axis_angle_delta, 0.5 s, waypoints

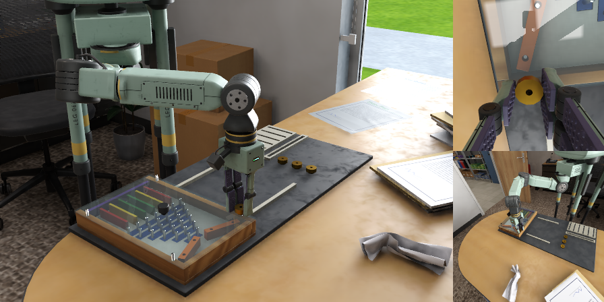R 743 229 78, 0 0 -100, -85 -52 0, 26. Base. Camera 1732 -3 668, -89 18 -42, 21 98 -1

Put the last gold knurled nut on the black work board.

position: -0.1 -0.1 0.1; rotation: 0.00 0.00 1.00 23.1; gripper: 1.9
base: 0.0 0.0 0.0
